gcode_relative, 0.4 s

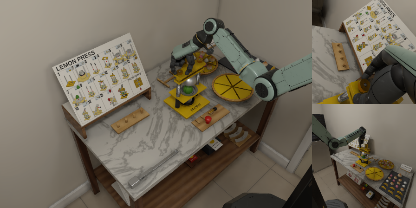R 515 -449 261, 0 0 -100, 100 -8 0, 20, tips 20 30 149, 20 85 150, 8 53 90, -13 48 79. Base. Camera 604 615 1116, 2 -70 -71, -100 -2 -1

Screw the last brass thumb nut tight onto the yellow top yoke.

G91 G1 X8.0 Y-1.2 Z0.3 A0.0 B0.0 C0.0 S9.8
M100 (thumb) -0.2 7.6 -0.4
M100 (index) 0.6 -1.2 -0.4
M100 (base) -0.1 0.0 -0.1
